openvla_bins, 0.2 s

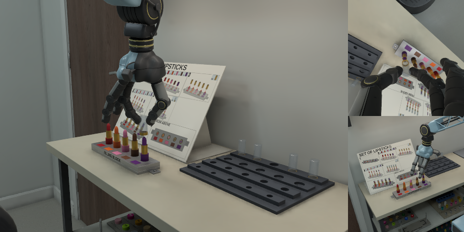R -80 2 887, -1 92 38, -94 -13 31, 14, tips 0 -20 175, 30 95 176, 0 18 177, -30 95 176. Camera 327, 0 -98 -21

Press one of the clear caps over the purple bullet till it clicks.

128 137 131 128 128 128 1 128 128 128 128 128 128 128 128 128 128 128 128
